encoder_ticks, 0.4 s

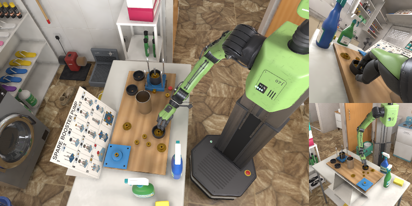R joints -34 31 84 15 32, 319 -338 42, 45 8 -89, 89 2 46, 16, tips 15 31 124, 24 62 126, 6 62 126, -10 40 66. Torso joints 909. Base. Camera 676 86 1169, -32 -44 -84, -74 67 -7
1667,2397,3008,2214,2416,16,15,31,124,24,62,126,6,62,126,-10,40,66,909,0,0,2048

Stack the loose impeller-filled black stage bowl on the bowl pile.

1669,2394,3002,2217,2413,9,15,35,125,24,57,126,6,57,126,-10,40,66,909,0,0,2048
